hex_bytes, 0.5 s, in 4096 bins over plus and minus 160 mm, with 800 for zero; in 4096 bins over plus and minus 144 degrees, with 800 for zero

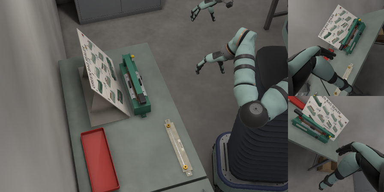R 258 927 1252, 0 100 0, -100 0 9, 81, tips 13 -10 103, 18 89 104, 3 90 105. L 246 927 908, 0 100 0, 100 0 -9, 81, tips 13 10 103, 18 -89 104, 3 -90 105. Base. Camera 1245, -2 76 64, 100 3 0

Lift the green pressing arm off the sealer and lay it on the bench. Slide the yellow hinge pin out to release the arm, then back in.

80580C91B800800800000800800800800800800800800800803800912800800800000800800800800800800800800800800800800
